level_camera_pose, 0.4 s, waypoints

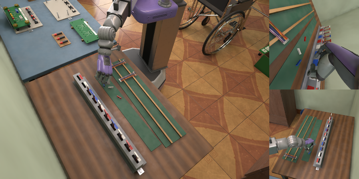R -116 733 567, -41 89 -21, 41 -2 -91, 10, tips 17 27 104, 17 68 106, 7 37 86, -9 31 78, -18 32 70. Base. Camera 1593, 6 81 58, 100 -7 0
R471683392459589479541498409010t500500500i500500500m500500500r500500500l500500500 B500500500

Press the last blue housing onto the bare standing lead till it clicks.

R473691397500600496524496403011t500501500i500499500r500500499
